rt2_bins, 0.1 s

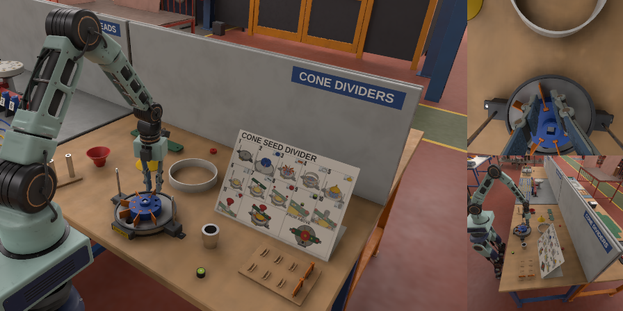R 475 69 939, 0 0 -100, 38 -93 0, 23. Base. Camera -275 -724 1714, 72 46 -52, 56 -83 5

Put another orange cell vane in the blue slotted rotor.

0 126 111 132 128 128 125 212 128 128 128
